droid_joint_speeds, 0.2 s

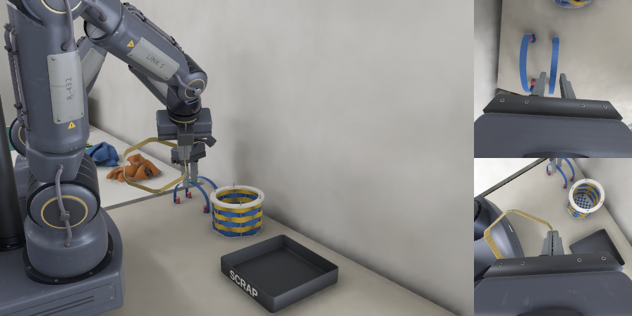R joints 10 0 28 127 13 40 -64, 339 -67 292, 19 52 -83, 94 -34 0, 0. L joints -5 42 -15 98 -15 39 -62, 488 251 90, 0 0 -100, -92 -40 0, 27. Torso joints 561. Base. Camera -23 -924 576, 48 82 -31, 86 -51 -1

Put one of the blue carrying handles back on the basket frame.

[0.00, 0.00, 0.00, 0.00, 0.00, 0.00, 0.00, 1.00, 0.00, 0.00, 0.00, 0.00, 0.00, 0.00, 0.00, 0.93, 0.000, 0.000, 0.000, 0.00]
